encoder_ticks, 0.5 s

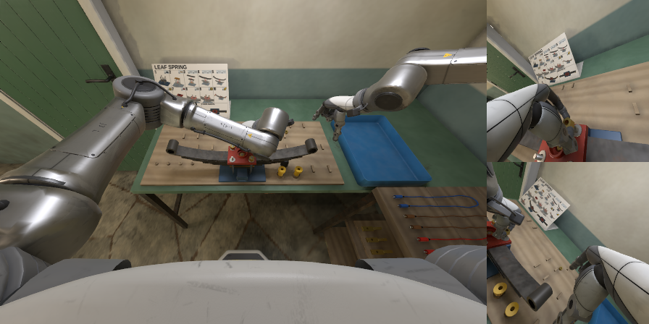R joints 100 86 -112 113 -100 32 -145, 570 -297 277, 0 0 -100, 94 34 0, 69, tips 9 -7 133, 16 109 135, 7 47 81, -11 43 71. L joints 81 21 -92 108 51 -104 140, 585 -35 173, 3 2 -100, -82 -57 -4, 6, tips 17 -35 122, 19 -64 123, 7 -49 68, -11 -46 60. Torso joints 803. Base. Head 0 55. Camera 128 -3 690, 57 0 -82, 0 -100 0
3188,3022,778,3330,907,2414,398,69,9,-7,133,16,109,135,7,47,81,-11,43,71,2965,2292,1005,3279,2624,862,3643,6,17,-35,122,19,-64,123,7,-49,68,-11,-46,60,803,0,0,2048,2047,2673

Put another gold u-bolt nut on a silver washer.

3188,3022,778,3330,907,2414,397,69,9,-7,133,16,109,135,7,47,81,-11,43,71,2966,2290,1005,3277,2627,861,3646,0,18,-44,119,21,-56,119,7,-49,68,-11,-45,61,803,0,0,2048,2047,2673
